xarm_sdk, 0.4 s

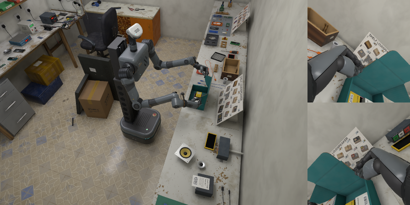R 687 -102 992, 31 92 -23, 93 -35 -13, 0, tips 16 41 123, 24 49 124, 6 49 125, -13 48 121. L 667 218 993, 46 -85 -25, -86 -50 13, 0, tips 16 -42 123, 24 -50 125, 6 -51 124, -13 -47 121. Base. Camera 810 -1252 2260, -28 59 -76, 92 38 -5
right.set_servo_cartesian([687.4, -101.9, 992.4, -151.2, -74.6, 41.6])
right.set_gripper_position(0)
right.move_thumb(16.4, 40.9, 123.0)
right.move_index(23.6, 49.0, 124.5)
right.move_middle(5.6, 49.1, 124.7)
right.move_ring(-12.6, 47.9, 121.0)
left.set_servo_cartesian([666.5, 218.4, 992.9, 151.7, -73.5, -32.4])
left.set_gripper_position(0)
left.move_thumb(16.1, -41.7, 122.6)
left.move_index(23.7, -49.8, 124.6)
left.move_middle(5.6, -51.3, 124.2)
left.move_ring(-12.6, -47.3, 120.8)
base.move(0.0, 0.0, 0.0)

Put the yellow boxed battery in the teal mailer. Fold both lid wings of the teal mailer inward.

right.set_servo_cartesian([677.7, -87.2, 999.5, -144.8, -58.2, 30.8])
right.set_gripper_position(4)
right.move_thumb(17.1, 46.7, 121.3)
right.move_index(23.8, 45.8, 123.5)
right.move_middle(5.6, 46.1, 123.8)
right.move_ring(-13.0, 47.8, 121.1)
left.set_servo_cartesian([659.5, 203.2, 1000.1, 145.5, -57.7, -21.5])
left.move_thumb(17.1, -45.6, 121.4)
left.move_index(23.4, -46.3, 123.2)
left.move_middle(5.6, -51.3, 123.8)
left.move_ring(-13.0, -47.6, 120.5)
